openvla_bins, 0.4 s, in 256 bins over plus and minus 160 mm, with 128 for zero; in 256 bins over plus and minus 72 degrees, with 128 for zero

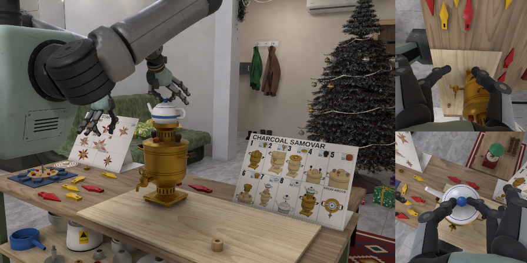R -121 -125 1281, 13 65 75, 99 0 -16, 16, tips 0 -17 145, 23 84 142, 0 17 147, -23 84 142. L -369 -1 1355, -1 98 18, 60 -14 79, 40, tips 0 30 145, 23 -100 131, 0 -28 146, -23 -100 131. Base. Camera 536, 1 -98 -19

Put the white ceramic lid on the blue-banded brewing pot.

128 125 128 128 128 128 40 128 126 129 128 128 128 128 132 129 128 128 128 128 128 128 128 128 128 79 128 128 128 128 128 128 128 128 128 128 128 128 128 128 128
